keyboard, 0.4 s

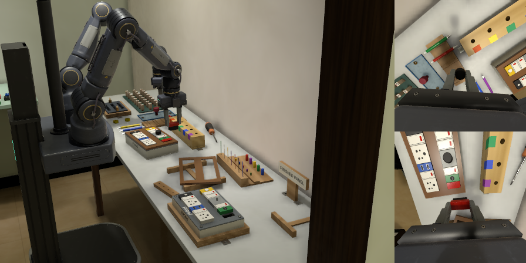R -116 674 1856, 0 100 1, 89 0 45, 43. L -181 680 2188, 5 100 -1, -23 0 -97, 24. Base. Camera 1576, -1 36 93, 100 2 0

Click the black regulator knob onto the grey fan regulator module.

R> a6 f10 s40 e2 x10 L> a29 f3 s78 e2 x23
